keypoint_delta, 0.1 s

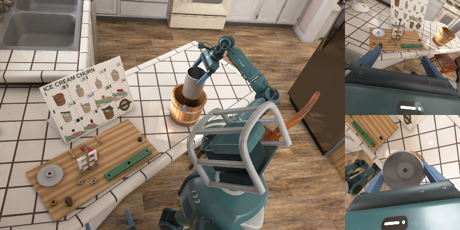R 241 837 1004, -47 88 -9, -20 0 98, 99. L -70 852 294, -27 45 85, 93 -9 35, 110. Base. Camera 1150, 11 75 65, 99 -15 0

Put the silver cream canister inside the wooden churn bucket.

R498533509497500511501500491 L500500500 B500500500
